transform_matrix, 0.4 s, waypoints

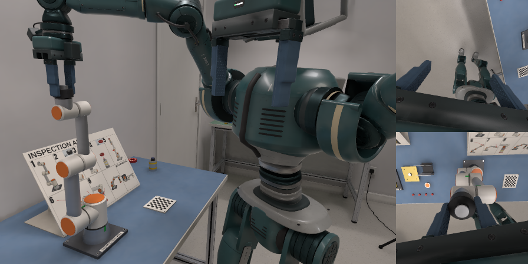R 534 -257 1284, 0 0 -100, -69 -73 0, 44. L 350 193 1322, 0 0 -100, 0 -100 0, 110. Base. Camera 593 444 1348, -54 -81 -25, -84 55 4
right matrix: 0.728 -0.685 0.002 0.534 -0.685 -0.728 -0.002 -0.257 0.003 0.001 -1.000 1.284; gripper: 0.044
left matrix: 1.000 0.000 0.002 0.350 0.000 -1.000 -0.001 0.193 0.002 0.001 -1.000 1.322; gripper: 0.110
base: 0.000 0.000 0.000

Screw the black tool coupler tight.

right matrix: -0.105 -0.994 0.002 0.534 -0.994 0.105 -0.003 -0.258 0.003 -0.002 -1.000 1.281; gripper: 0.038
left matrix: 1.000 0.000 0.002 0.350 0.000 -1.000 0.000 0.193 0.002 0.000 -1.000 1.322
